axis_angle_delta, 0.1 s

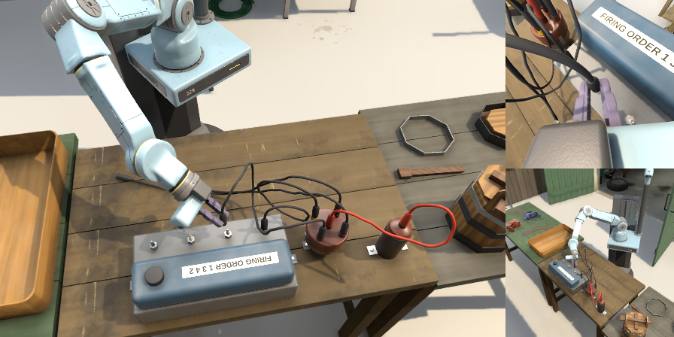R 657 -286 153, 74 32 -59, 40 -92 0, 14. Base. Camera 1018 -512 923, -44 38 -82, 66 76 0

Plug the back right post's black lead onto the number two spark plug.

position: 0.5 0.2 -1.6; rotation: 0.45 -0.83 -0.32 0.4; gripper: 0.0
base: 0.0 0.0 0.0
